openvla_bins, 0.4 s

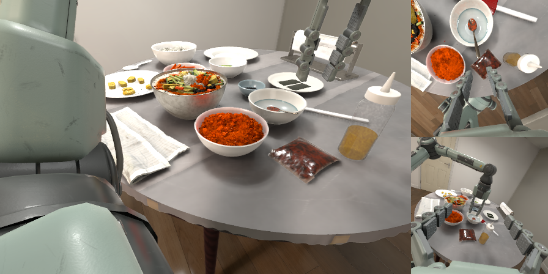R 246 -93 79, -26 -51 82, 95 -28 13, 116. L 196 -119 358, -1 73 68, 100 -1 2, 36. Camera 303, 0 -81 -58

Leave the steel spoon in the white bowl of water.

done
